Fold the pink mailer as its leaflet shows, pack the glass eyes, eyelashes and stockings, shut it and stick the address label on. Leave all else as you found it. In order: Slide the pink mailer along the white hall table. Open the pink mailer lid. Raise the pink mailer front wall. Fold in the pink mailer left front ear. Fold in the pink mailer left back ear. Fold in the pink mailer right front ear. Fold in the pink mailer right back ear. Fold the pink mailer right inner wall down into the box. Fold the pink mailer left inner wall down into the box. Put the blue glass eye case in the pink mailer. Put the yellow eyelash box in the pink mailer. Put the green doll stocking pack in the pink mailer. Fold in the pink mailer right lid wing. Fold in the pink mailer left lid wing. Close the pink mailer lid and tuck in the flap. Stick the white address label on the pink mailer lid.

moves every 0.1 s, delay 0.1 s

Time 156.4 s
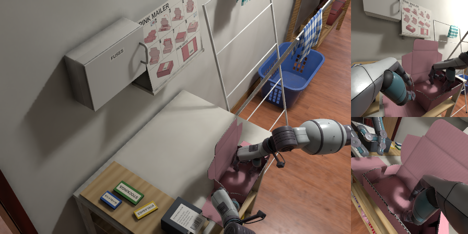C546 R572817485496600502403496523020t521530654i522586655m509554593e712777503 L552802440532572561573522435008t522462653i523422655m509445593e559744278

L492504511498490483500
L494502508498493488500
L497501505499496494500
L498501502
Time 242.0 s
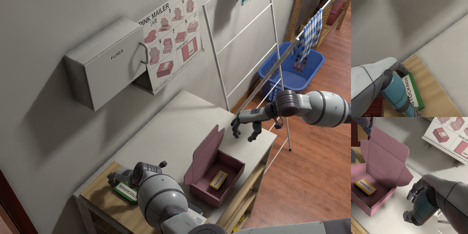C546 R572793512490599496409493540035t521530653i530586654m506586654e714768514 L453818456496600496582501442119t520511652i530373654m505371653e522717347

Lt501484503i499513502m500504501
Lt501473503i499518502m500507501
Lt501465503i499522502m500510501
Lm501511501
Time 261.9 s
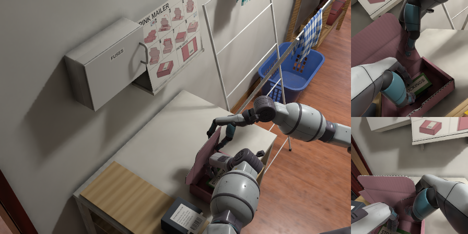C546 R540789495461577449418497557002t522544652i530567653m506568654e692784495 L545810470500600502574501432027t521466653i529418654m506418654e530736341

R501503499
R501502498t500499500i500501500
R501502498t500499500m500500499
R501502498t500496500i500503500m500503500
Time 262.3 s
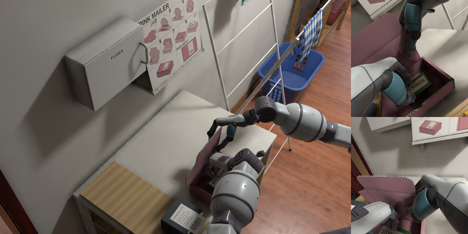C546 R540789495461577449418497557007t522543652i531570654m506570654e693784494 L546810470499600502574502432027t521466653i529418654m506418654e530736341

R501502498t500491500i500509500m500509499
R501502498t500488500i499514500m500511499
R502501500t500488501i499514500m500513500
R505500506502500498500t500492501i499506501m500506501
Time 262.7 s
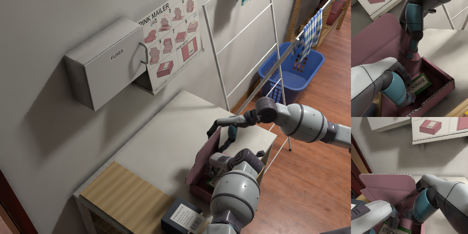C546 R541790494462577449418497557025t521534652i530579654m506579653e694784494 L545810470499600502574502432027t521466653i529418654m506418654e530736341

R508500512505500496500t501495501i500500501m499501501
R512499518508500494500t501499500i500497500
R516499522510500493500t500502500m500498500 L501506498
R518499525512501491500t500505500 L503500497
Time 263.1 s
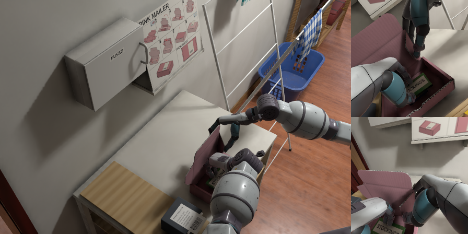C546 R545789499465582454418497557038t522525653i530584655m506584654e695782498 L545810470500600502574501432027t521466653i529418654m506418654e530736341

R519499525514501490500t500506500 L505490496
R519498517512500491500t500505500 L508474494t500501500
R520499505509499494500 L510462492e493483496
R525502491507500496500 L507465487500500500500e493482491
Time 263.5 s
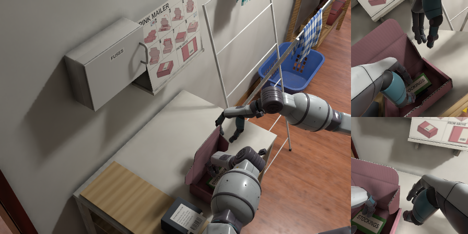C546 R553789509476593471418497558031t522531653i530583654m506583654e698776505 L547804468500600501574500432029t521466653i529417655m506417655e529735340

R529502481506500497500 L501474483501500499500e495485484
R532502474506500497500 L492484479502499499500
R533501471507500497500 L483492474503498499500
R525501470506499496500 L474497465504498498500
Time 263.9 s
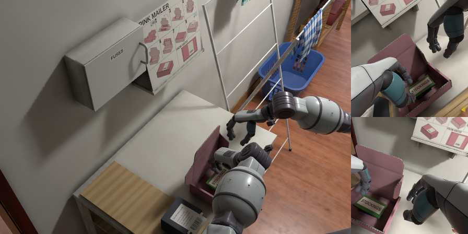C546 R566789503480596481418494557030t522533653i530583654m506583654e708776505 L548792461500600503574502433029t521467653i529417655m506417655e527728332

R512501470506498496500 L467498458505498497500e506481441
R497501470506498496500 L466498458506497497500e508478443
R486502468505497495500 L468499464505497498500e509482451
R475502464505496494500 L468500477504497498500e508487467
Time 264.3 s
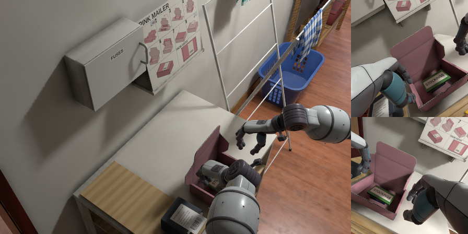C546 R572789491484598490417492555030t522533653i530583654m506583654e710779501 L535790445503599510577505436029t521467653i529417655m506417655e529721309

R469501461506495493500 L466499489503497497500e504489481
R465502465506495494500 L461500501502497496500e499491495
R465506472504495494500 L458502508502497495500e496496505
R469509482503496495500 L456499514503497495500e494497511
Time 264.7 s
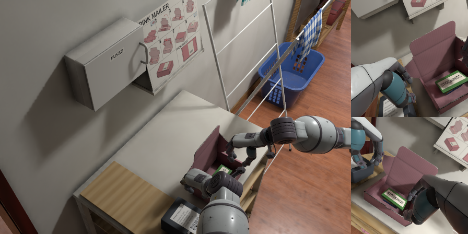C546 R561790475493600498413495549030t522533653i530583654m506583654e689782496 L520790439506599515579504439029t521467653i529417655m506417655e531716300

R475514491502497497500 L456499517503497496500e493498515
R482522499500498499500 L461499520503498497500e494500518
R487527504 L469499521503499498500e495502519
R491529506 L481500519503499499500e496504516
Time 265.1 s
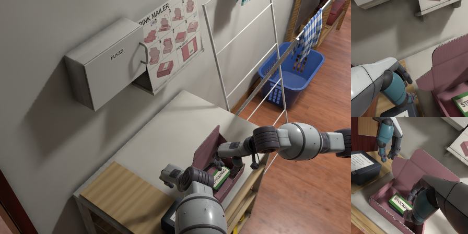C546 R549796470499600501411499545030t522533653i530583654m506583654e676783492 L502790446513597519582501442029t521467653i529417655m506417655e528715307

R493529506 L493502516503499499500
R495522505 L501500514503500499500
R497515502 L506499513503500499500
R501512500 L506501508
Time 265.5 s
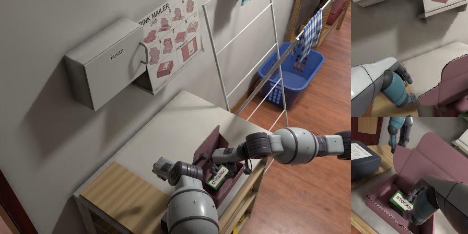C546 R545808473499600500411499545030t522533653i530583654m506583654e677784491 L497790454515596523582501443029t521467653i529417655m506417655e527717312

R503512499
R503512499i500501501
Rt500501500i500503501
Rt500504499i500500501m500499500
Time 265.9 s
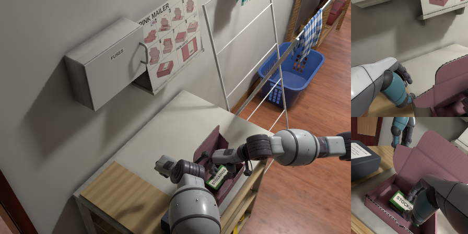C546 R545809473496600501411496545030t522533653i529583654m506583654e679784490 L499790456515596525582502443029t521467653i529417655m506417655e527718314

Rt500508498i500498500m500498500
Ri500497500
hold
Rt501506499i500498500 L497499501
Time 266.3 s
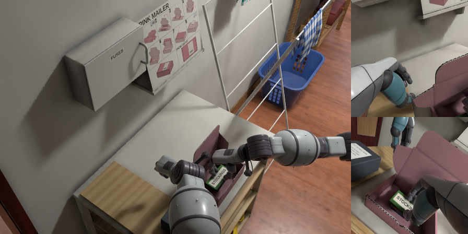C546 R545809473496600501411496545028t521534653i529583654m506582654e679784490 L499790456515596525582502443029t521467653i529417655m506417655e527718314

Rt501505499 L497499502
Rt500504499m500501500 L497499502
Rt500503499i501499500
hold
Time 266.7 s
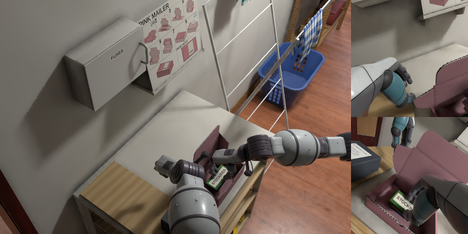C546 R545809473496600501411496545028t521534653i529583654m506581654e679785490 L498790456515596525582502443029t521467653i529417655m506417655e527718314

hold
Rt501506499i500497500m500499500 L501500503501500499500
Rt501509499i500496500 L504501504501501498500
Rt501509498i500495500 L510502500502501498500
L514501495503500498500
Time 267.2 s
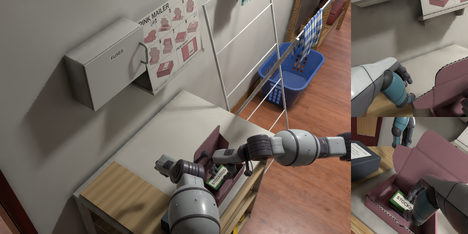C546 R545809473496600501411496545028t521534653i530583654m506581653e679785490 L500789457517595526582501442029t521467653i529417655m506417655e527718314

Rt500506499i500497500 L519501491504500497500
Rt500504499i500498500m500501500 L521501493505500496500
Rt500503500i500499500m500502501 L523502498507500495500t501501501e505503487
Rt500502500m500503501e498498502 L523502503508500494500
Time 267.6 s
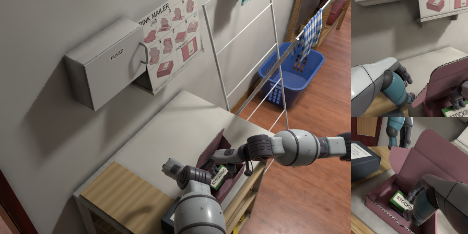C546 R545809473496600501411496546027t521534653i529583654m506580653e679785490 L508790454521593531582501442028t520466653i529417655m506417655e529720308

Rt500501500i500500501 L521503509509500493500t502502501
L518502515509500493500t503503501
Rt501500500i500501501 L516503519509500493500
L514502521509500493500
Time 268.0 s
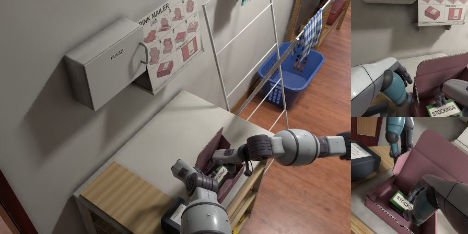C546 R545809473496600501411496545027t521534653i529583654m506581654e679784491 L517790458529586543582501442028t519465653i529417655m506417655e531723306

L512503520508500494500t505503500
L508502516507500496500
Rt500499500 L504502510
Rm500502501 L500501504501499499500t502499500
